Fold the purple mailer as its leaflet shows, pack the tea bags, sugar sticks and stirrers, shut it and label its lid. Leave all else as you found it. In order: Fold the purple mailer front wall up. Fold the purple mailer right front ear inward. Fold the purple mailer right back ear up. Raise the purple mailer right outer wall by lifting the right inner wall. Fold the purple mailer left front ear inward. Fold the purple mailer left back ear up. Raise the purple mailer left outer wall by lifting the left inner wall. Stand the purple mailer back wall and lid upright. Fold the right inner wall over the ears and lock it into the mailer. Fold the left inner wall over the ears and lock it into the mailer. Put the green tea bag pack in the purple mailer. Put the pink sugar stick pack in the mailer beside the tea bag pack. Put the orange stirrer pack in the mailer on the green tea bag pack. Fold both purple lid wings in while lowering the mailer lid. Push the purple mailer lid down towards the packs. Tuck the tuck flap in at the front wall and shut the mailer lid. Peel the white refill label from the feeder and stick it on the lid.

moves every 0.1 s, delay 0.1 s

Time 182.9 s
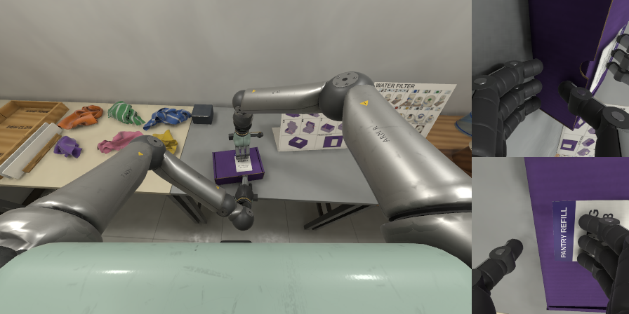C556 R504658367498600509515509401058t500461645i523537647m500537647r477537647e557551322 L509671327509557582498418557016t500517644i523483647m500483647r477484647e436588312 E500556

R504505476
R504505476
R504504476m500505500r500504500
R504504477m500506501
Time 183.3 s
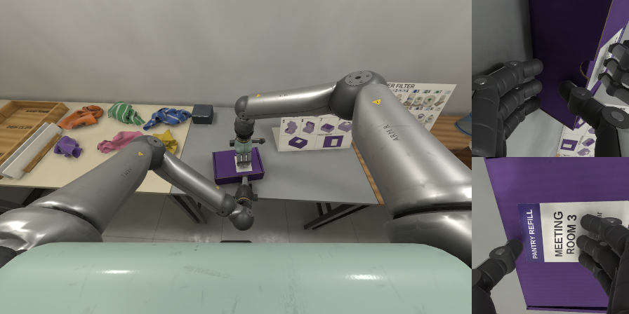C556 R505658358498600509515509402057t500461645i523539646m500535647r477539646e562550322 L509671327509557582498418557017t500518645i523483647m500483647r477484647e435588312 E500556

R504504477 Lt500504501
R503504481m500506501r500502501
R502503486i500502501r500501501
R502503491
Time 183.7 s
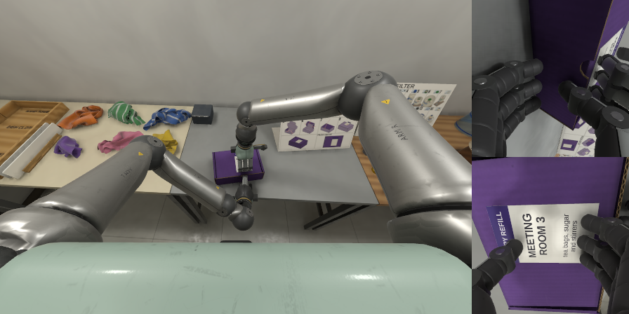C556 R506658351498600509515509402058t500461645i523540646m500536647r477539646e567550321 L509671327509557582498418557017t500518645i523483647m500483647r477484647e435588312 E500556

Ri500501501m500506500r500501501
Rm500506500 Lt500505501
Rr500501500
R502501498i500502500 L499499500t500506501i500499500m500499500r500499500
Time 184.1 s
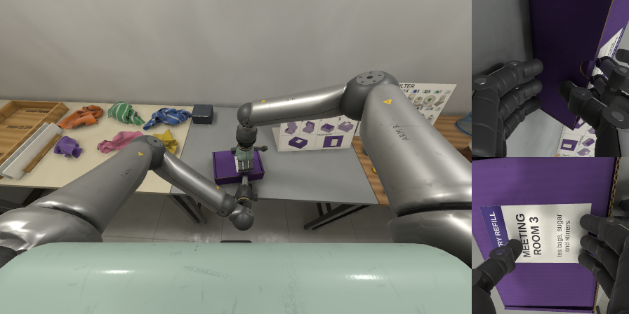C556 R506658349498600509515509402062t500461645i523538647m500540647r477538647e567550321 L509671327509557582498418557017t500518645i523483647m500483647r477484647e435588312 E500556

R510484498m500501500 L494495493t500510501i500496500m500496500r500495500
R520463498m500497500e522472496 L488490486t500514501i500492500m500492500r500492500
R531454496i500499500m500496500r500499500 L479484484t500512500i500490500m500489500r500489500
R540457495i500498500m500496500 L470479485t500509499i500488500m500488500r500488500
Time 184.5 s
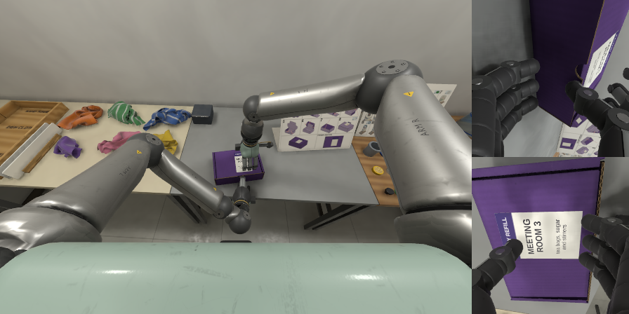C556 R512649348498600509515510402062t500461645i523540647m500541647r477539647e573545320 L505668323509557582498418557031t500527646i523478647m500479647r477478647e435587312 E500556

R542465495 L466476490t500507499i500489500m500489500r500489500e475477508
R540470496 L463475494e467478505
R530478497 L463476496e464480501
R519485498 L465477497e465481498
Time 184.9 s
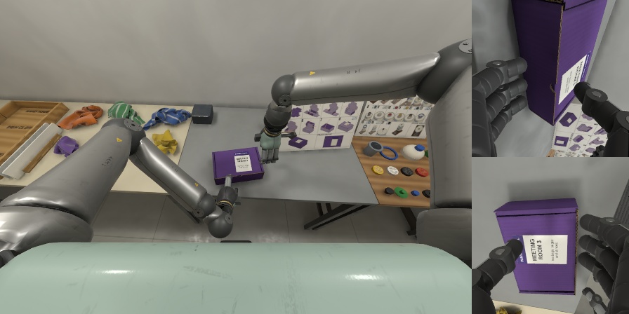C556 R530633347498599510515510402060t500461645i523538647m500538647r477538647e591533314 L490657320510557582498418557050t500535645i523467647m500467647r477467647e424576316 E500556

R509492498 L473483497e472488496
R503497498 L483489497e479495495
L492495498e488499496
hold
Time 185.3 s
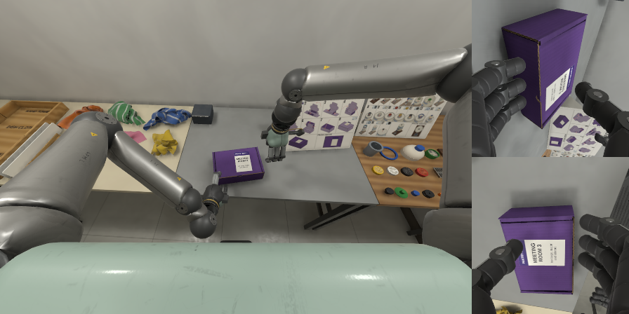C556 R534631347498600509515510402059t500461645i523538647m500538647r477538647e596531311 L480651319510557582498418557052t500536645i523466647m500466647r477466647e413570315 E500556

hold
hold
L500499499
hold
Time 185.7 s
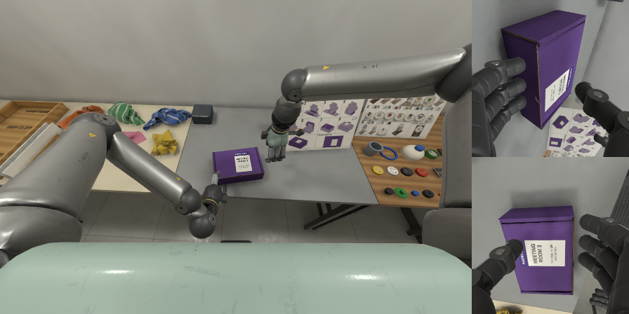C556 R534631347498600509515510402059t500461645i523538647m500538647r477538647e596531311 L480651319509557582498418557052t500536645i523466647m500466647r477466647e412571314 E500556

hold
hold
hold
hold
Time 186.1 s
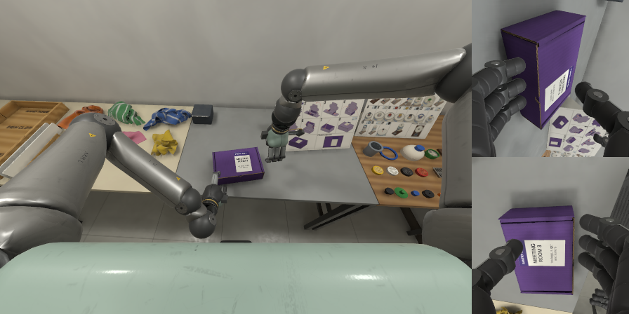C556 R534631347498600509515510402059t500461645i523538647m500538647r477538647e596531311 L480651319509557582498418557052t500536645i523466647m500466647r477466647e412571314 E500556

hold
hold
hold
hold
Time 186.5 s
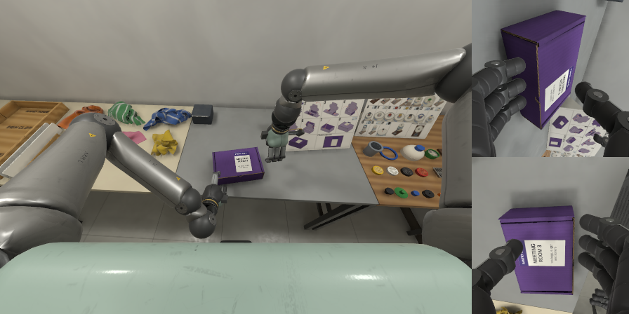C556 R534631347498600509515510402059t500461645i523538647m500538647r477538647e596531311 L480651319509557582498418557052t500536645i523466647m500466647r477466647e412571314 E500556

done
